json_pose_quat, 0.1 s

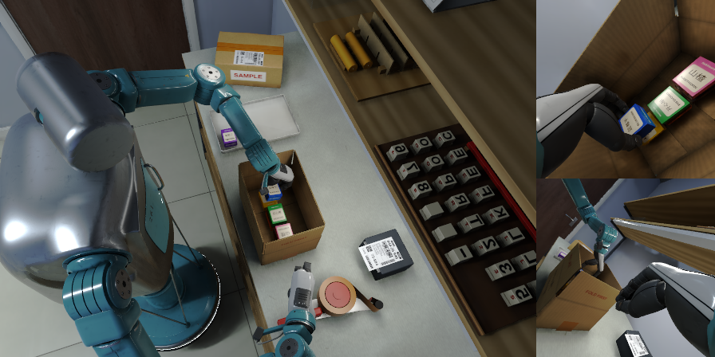R 462 -235 231, 24 52 -82, 35 74 57, 0, tips 15 41 124, 21 51 126, 5 49 125. L 472 80 105, -29 6 -96, -95 -11 28, 43, tips 15 -17 125, 21 -75 125, 4 -75 125. Base. Camera 292 -455 1161, 14 47 -87, 98 -22 4
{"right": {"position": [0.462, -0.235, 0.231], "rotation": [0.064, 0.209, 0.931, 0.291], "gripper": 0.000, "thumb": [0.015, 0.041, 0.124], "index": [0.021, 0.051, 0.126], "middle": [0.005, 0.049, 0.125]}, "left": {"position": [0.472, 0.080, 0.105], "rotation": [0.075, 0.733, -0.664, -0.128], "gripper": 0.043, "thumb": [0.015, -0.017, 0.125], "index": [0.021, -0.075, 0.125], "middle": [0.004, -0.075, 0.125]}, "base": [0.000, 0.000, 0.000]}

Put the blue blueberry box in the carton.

{"right": {"thumb": [0.015, 0.043, 0.123], "index": [0.021, 0.049, 0.125], "middle": [0.004, 0.048, 0.125]}, "left": {"position": [0.471, 0.080, 0.077], "rotation": [0.075, 0.732, -0.665, -0.125], "gripper": 0.029, "thumb": [0.016, -0.028, 0.123], "index": [0.021, -0.068, 0.124], "middle": [0.004, -0.072, 0.125]}}
